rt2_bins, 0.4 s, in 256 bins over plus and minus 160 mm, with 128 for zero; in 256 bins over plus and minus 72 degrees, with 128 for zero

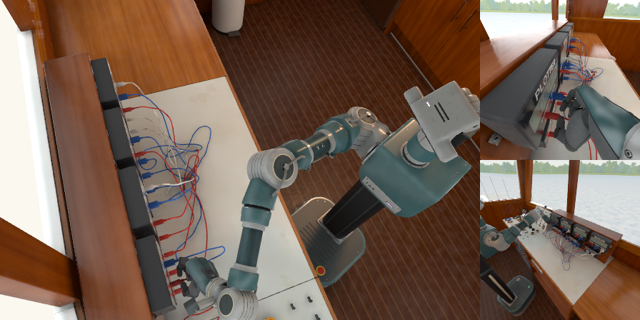R 712 -162 1006, 50 -23 -83, -43 -90 0, 4, tips 15 35 105, 18 63 108, 7 45 63, -10 43 56, -22 42 51. Base. Camera 740 -6 1985, -35 -31 -89, -77 64 8

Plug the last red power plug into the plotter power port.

0 65 151 163 127 128 128 226 130 126 129 128 128 128 128 128 135 128 127 133 128 126 132 128 128 128
